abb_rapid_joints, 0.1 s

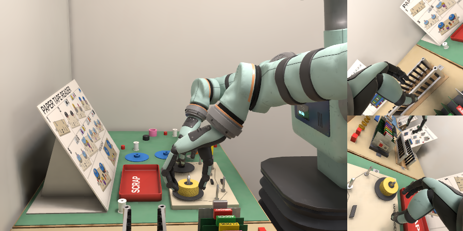R joints 56 56 -50 134 77 -82 55, 408 -79 92, 3 0 -100, 62 78 2, 47, tips 13 10 105, 18 69 105, 3 69 106. L joints 108 93 -98 137 81 -71 99, 449 251 174, 0 0 -100, -100 0 0, 35, tips 12 -15 105, 18 -63 105, 4 -63 105. Torso joints 205. Base. Camera 530 802 438, -9 -97 -25, -100 8 3
T_ROB_R: MoveAbsJ [56.4,56.1,-49.6,133.6,76.7,-82.0,55.4], vmax, fine, tool0;
T_ROB_R: g_MoveTo 46.6;
T_ROB_R: Set_thumb [12.5,9.7,104.6];
T_ROB_R: Set_index [17.8,68.6,105.3];
T_ROB_R: Set_middle [3.2,69.2,105.6];
T_ROB_L: MoveAbsJ [107.9,93.0,-97.9,137.5,80.8,-71.4,98.5], vmax, fine, tool0;
T_ROB_L: g_MoveTo 35.2;
T_ROB_L: Set_thumb [12.2,-15.5,105.1];
T_ROB_L: Set_index [17.7,-63.1,105.4];
T_ROB_L: Set_middle [3.5,-63.5,105.3];
Set_torso [204.5];
Set_base [0.0,0.0,0.0];

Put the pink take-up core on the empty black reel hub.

T_ROB_R: MoveAbsJ [50.4,65.8,-44.6,137.3,76.5,-79.4,58.0], vmax, fine, tool0;
T_ROB_R: g_MoveTo 40.2;
T_ROB_R: Set_thumb [12.5,16.7,104.5];
T_ROB_R: Set_index [17.8,64.6,105.3];
T_ROB_R: Set_middle [3.2,67.2,105.6];
T_ROB_L: MoveAbsJ [108.0,93.0,-97.8,137.5,80.9,-71.5,98.5], vmax, fine, tool0;
T_ROB_L: g_MoveTo 35.0;
T_ROB_L: Set_thumb [12.3,-15.2,105.1];
T_ROB_L: Set_index [17.7,-62.7,105.6];
T_ROB_L: Set_middle [3.5,-63.7,105.3];
Set_base [0.2,0.0,0.0];
